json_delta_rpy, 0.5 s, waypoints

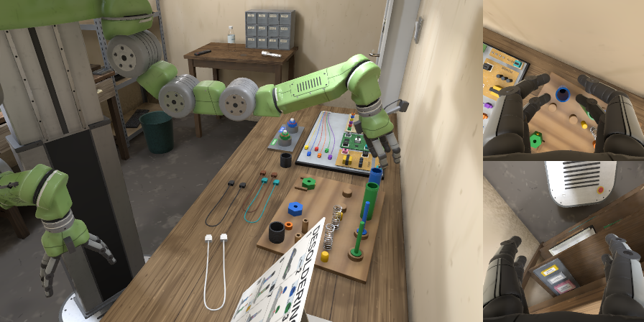R 272 -145 794, 0 0 -100, 9 100 0, 126, tips 18 -74 147, 18 74 147, -18 74 147, -18 -74 147. L 660 584 965, 29 31 -91, 74 -67 0, 42, tips 18 29 147, 18 -29 146, -18 -29 146, -18 29 146. Base. Camera 959 -232 1427, -63 58 -51, 69 72 -3

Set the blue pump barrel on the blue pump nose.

{"right": {"position": {"x": 0.2, "y": 0.0, "z": -0.1}}, "left": {"position": {"x": -1.1, "y": 0.1, "z": -45.4}, "thumb": {"thumb_x": 0.0, "thumb_y": 0.1, "thumb_z": 0.0}, "index": {"index_x": 0.0, "index_y": -0.1, "index_z": -0.1}, "middle": {"middle_x": 0.0, "middle_y": -0.3, "middle_z": -0.1}, "ring": {"ring_x": 0.0, "ring_y": 0.1, "ring_z": -0.1}}, "base": {"forward": -0.1, "left": 0.1, "turn_left": 0.0}}
